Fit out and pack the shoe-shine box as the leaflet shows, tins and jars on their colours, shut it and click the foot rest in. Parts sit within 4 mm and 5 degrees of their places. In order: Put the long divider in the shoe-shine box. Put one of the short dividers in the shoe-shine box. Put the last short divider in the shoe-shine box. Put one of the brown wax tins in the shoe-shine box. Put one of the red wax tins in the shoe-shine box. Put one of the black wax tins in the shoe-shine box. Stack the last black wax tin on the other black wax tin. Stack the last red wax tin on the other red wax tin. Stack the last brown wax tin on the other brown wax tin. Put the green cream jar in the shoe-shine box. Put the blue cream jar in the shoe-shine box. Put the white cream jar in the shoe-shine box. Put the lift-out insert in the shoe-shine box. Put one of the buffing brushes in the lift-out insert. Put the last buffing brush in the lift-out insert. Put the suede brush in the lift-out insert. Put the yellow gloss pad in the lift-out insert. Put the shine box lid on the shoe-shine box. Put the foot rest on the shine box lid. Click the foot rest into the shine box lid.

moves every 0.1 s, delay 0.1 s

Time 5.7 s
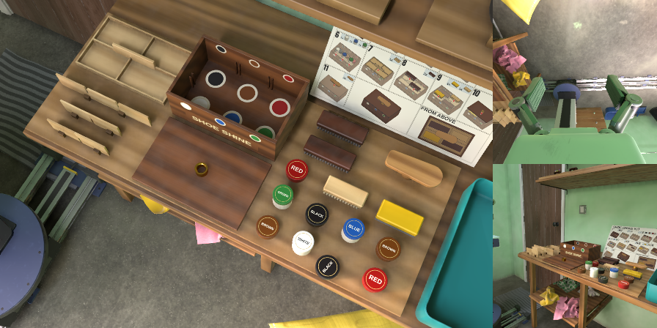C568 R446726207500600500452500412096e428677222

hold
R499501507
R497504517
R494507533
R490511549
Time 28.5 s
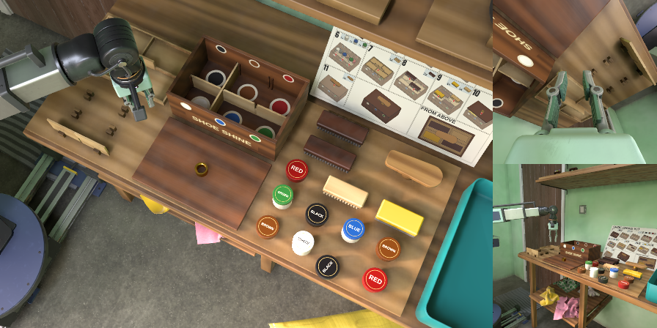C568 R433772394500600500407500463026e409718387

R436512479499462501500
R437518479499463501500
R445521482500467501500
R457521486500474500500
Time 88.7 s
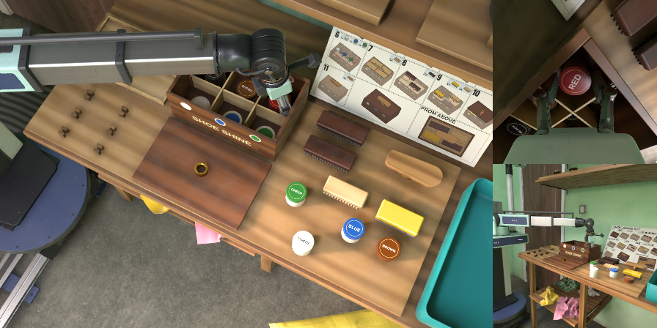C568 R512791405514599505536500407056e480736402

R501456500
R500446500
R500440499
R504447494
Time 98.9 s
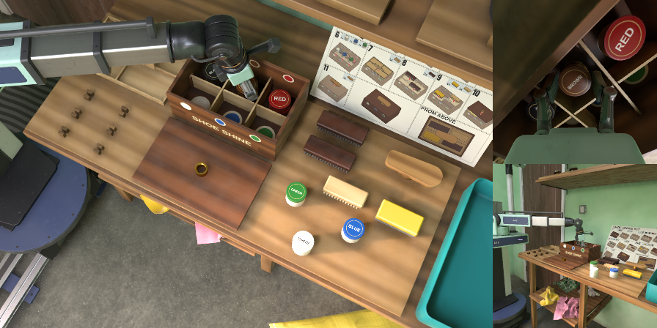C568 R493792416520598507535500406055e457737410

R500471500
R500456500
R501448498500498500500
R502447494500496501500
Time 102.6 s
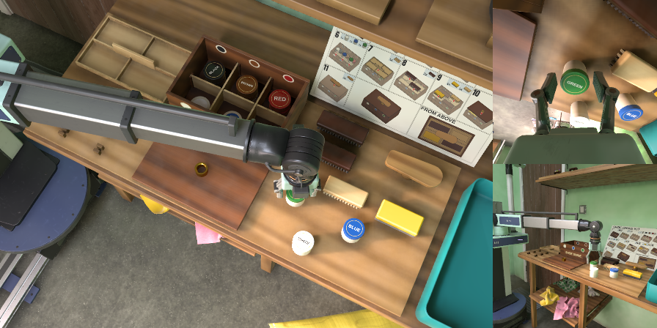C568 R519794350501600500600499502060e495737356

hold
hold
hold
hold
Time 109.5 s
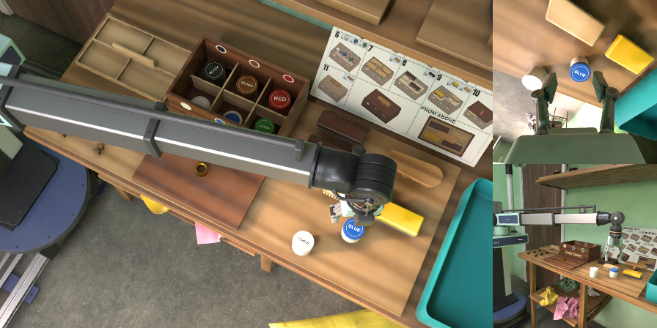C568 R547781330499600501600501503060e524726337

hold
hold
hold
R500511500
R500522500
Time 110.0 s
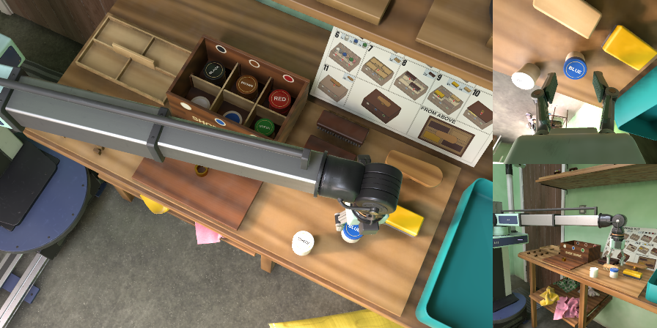C568 R549784327500600500600500502060e526728335

R501530499501501499500
R501529499
R500520499
R500510500500500500500
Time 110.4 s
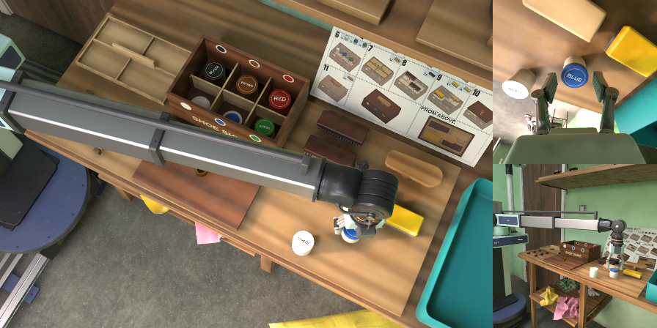C568 R549792327500600500600500501060e525735334

hold
hold
R500501500500500500471
hold
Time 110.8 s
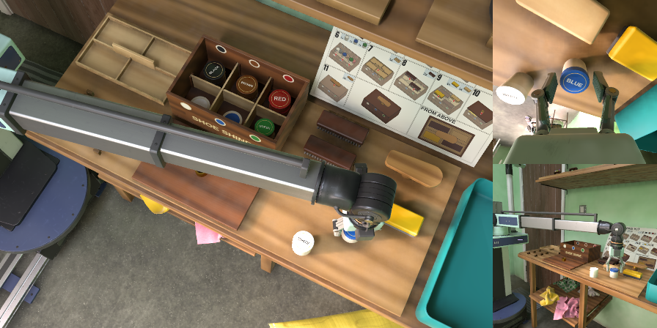C568 R549794327500600500600500501060e525737334

hold
hold
hold
hold
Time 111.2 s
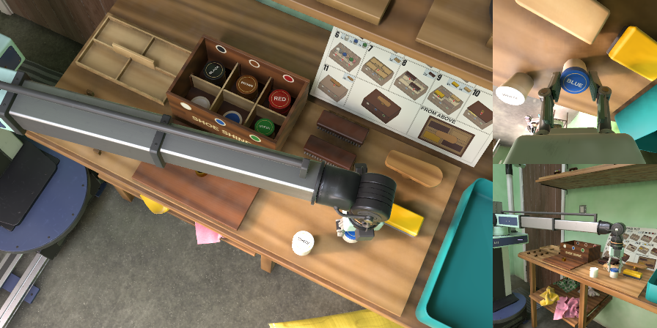C568 R549794327501600500600499501045e525737334

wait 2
R500490501
R499478502
R495461506
R488450511
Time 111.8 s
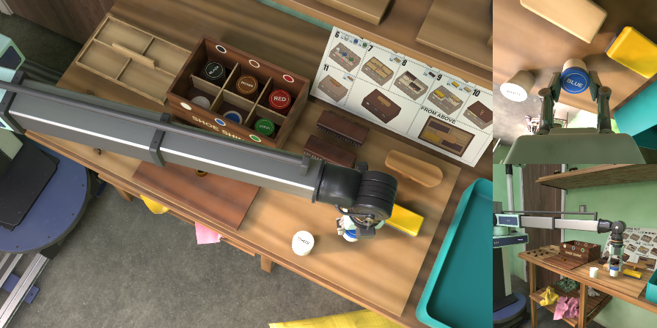C568 R549790328500600500600500501045e525735335

R479449521
R470456530500501500500
R462467539
R456476545500502500500
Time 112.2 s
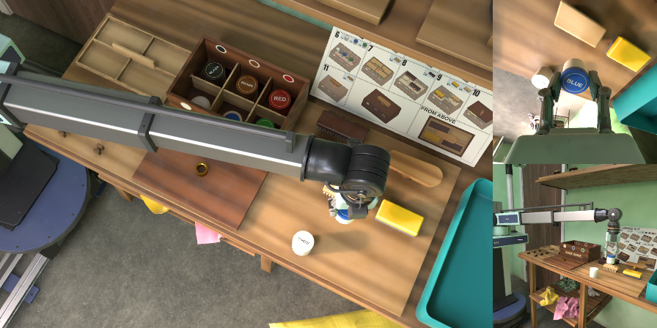C568 R542774335501600500600499501045e520721340

R453481548
R451484548500502500500
R452485549
R452486549500502501500
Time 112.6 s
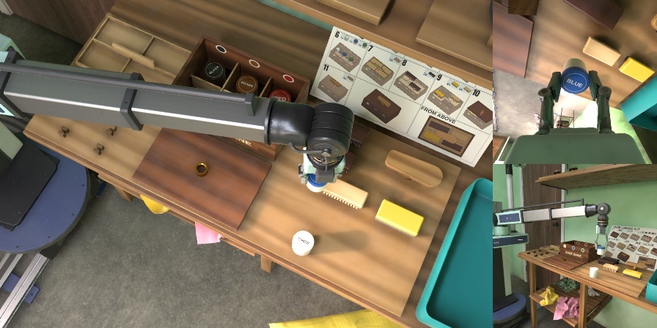C568 R529769349501600500600499499045e504715355

R452486549
R452486549501502501500
R451485549
R451486549
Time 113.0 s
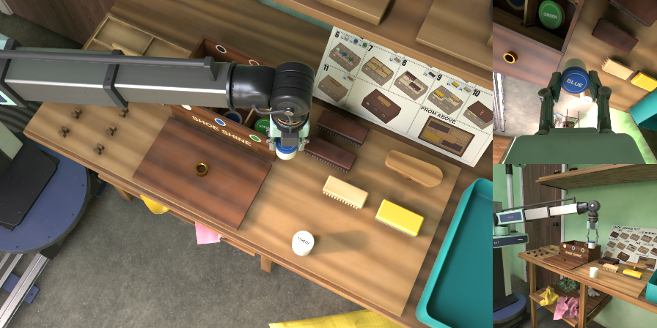C568 R512763368500600500600500497045e489711370

R451489549500501500500
R452492549500502500500
R453500548
R456508545
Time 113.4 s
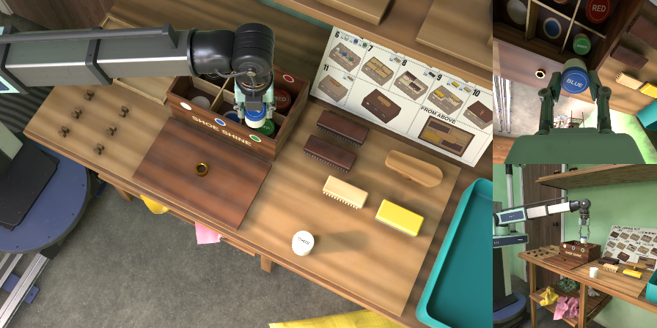C568 R496760385501600500600499495045e473707385

R464513536500501501500
R474513526
R485509514
hold
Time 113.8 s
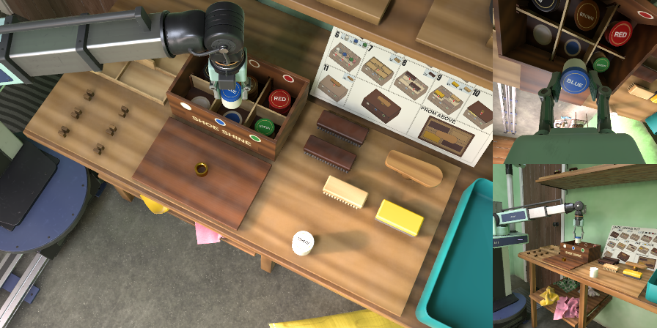C568 R484763397500600500600500494045e460711397

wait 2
R500500500
hold
R500504500501500499500
R501511500
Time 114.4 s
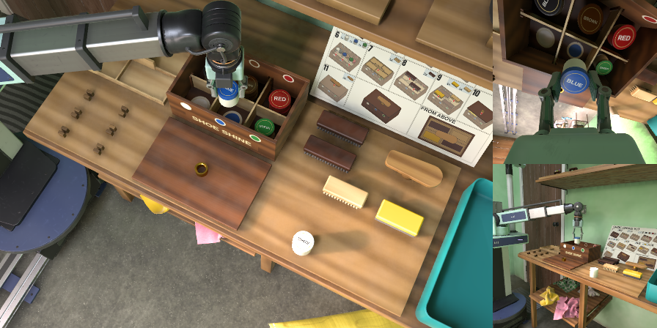C568 R483764398500600500600500494045e459712398

R501522500
R501533500
R500540500
R499541500
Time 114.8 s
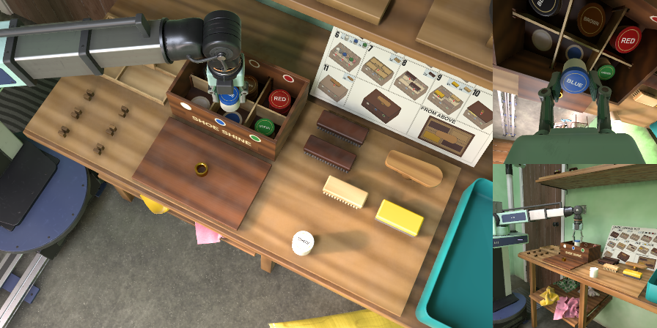C568 R484772398501600501600500494045e459717398

R499539500
R500536500
R500533500
R500530500
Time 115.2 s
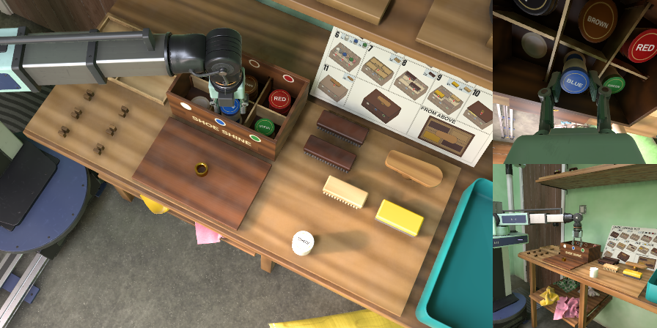C568 R484785398501600501600499494045e458728398

R500523500
hold
hold
R500501500
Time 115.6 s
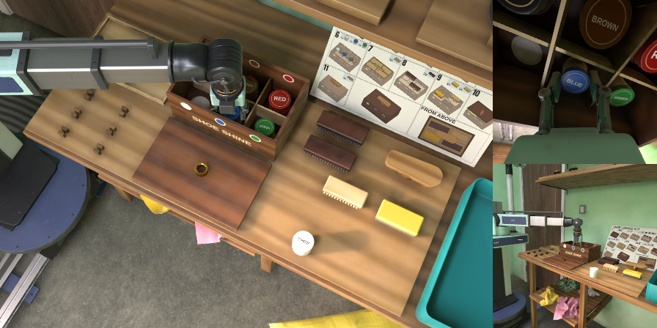C568 R484792398501600501600499494045e458736398

hold
hold
R500501500500500500510
R500501500500500500505
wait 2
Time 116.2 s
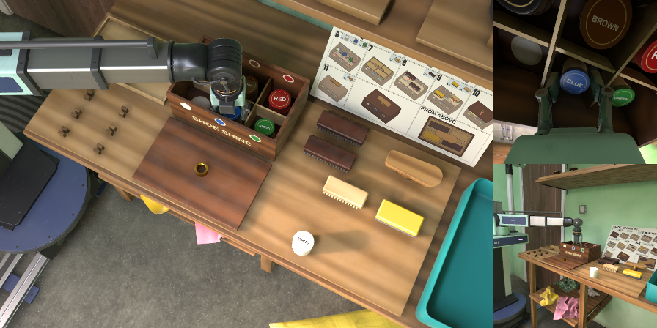C568 R484792398501600501600499494055e458736398

hold
hold
R500495500
R500486500
R500473500
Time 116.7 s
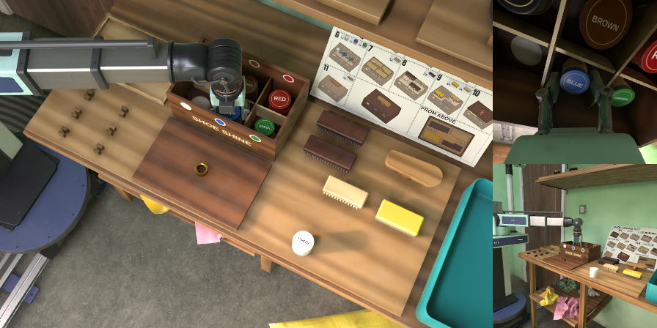C568 R484792398501600501600499494050e458736398

R500459500
R500451499
R502446497
R507455487500501500500
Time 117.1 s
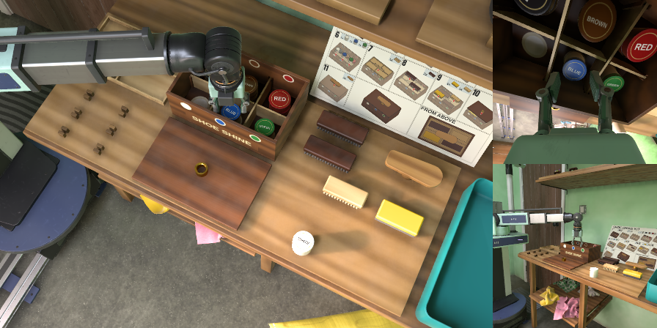C568 R484781398501600501600499494050e458726398

R514470474500502500500
R522487459500503500500
R529499447500504500500
R532506440500504500510
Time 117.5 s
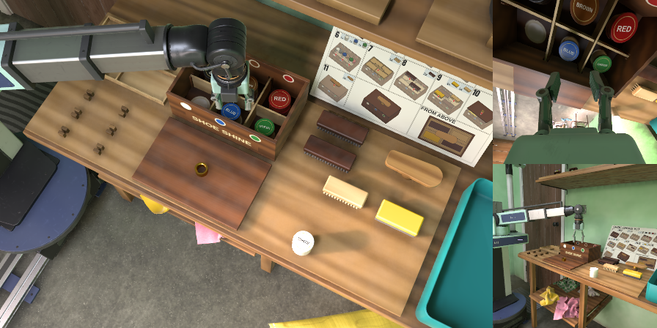C568 R487769391501600501600499492050e462716392

R534509437500505500500
R534509436500505500500
R534509436500505500500
R534509436500504500500
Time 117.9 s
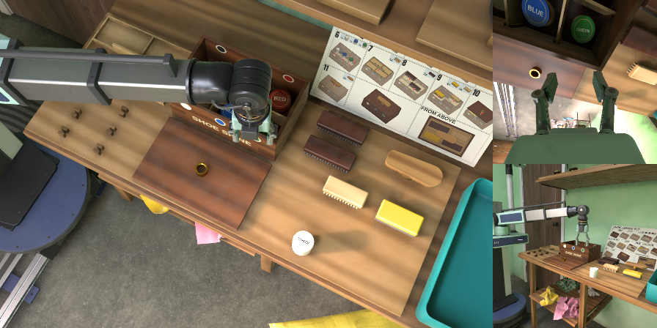C568 R498771370501600501599499487060e473717374

R534509437499504500500
R534510437499504500500
R534511436499505500500
R533514438500505500500
